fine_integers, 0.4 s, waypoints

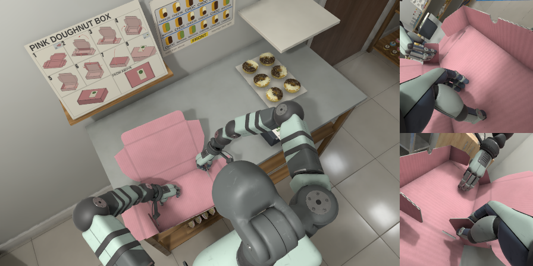R 462 -108 850, -16 1 -99, 28 96 -3, 0, tips 11 33 104, 14 42 105, 4 43 105, -11 45 102. L 438 90 819, 1 15 -99, -5 99 14, 61, tips 13 -3 105, 18 -76 105, 3 -76 105, -10 -76 102. Base. Camera 28 95 1987, 46 -21 -86, -51 -86 -7
46239,-10830,85028,-4276,-29528,168,0,1131,3302,10437,1422,4185,10460,439,4333,10477,-1095,4517,10248,43809,8995,81888,-803,31207,2277,6078,1253,-276,10457,1761,-7589,10497,310,-7639,10496,-1007,-7626,10225,0,0,0

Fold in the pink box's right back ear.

44969,-10041,83102,-6627,-31502,-156,0,1531,5327,9565,1614,3117,9995,432,3693,10146,-1024,4162,10144,43617,9434,81150,-815,31280,2734,6213,1259,-307,10505,1763,-7611,10514,300,-7885,10633,-1012,-7680,10230,-2,10,1
